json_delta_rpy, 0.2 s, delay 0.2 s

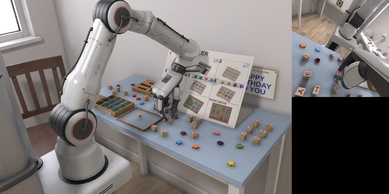R 486 -31 35, 0 0 -100, -97 24 0, 5, tips 22 48 176, 22 85 178, 10 63 92, -15 59 82, -31 59 74. Base. Camera -289 -693 623, 63 64 -43, 68 -73 -8

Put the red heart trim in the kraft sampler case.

{"arm": {"position": {"x": -0.3, "y": -0.3, "z": -1.1}, "grip": 0.00}}
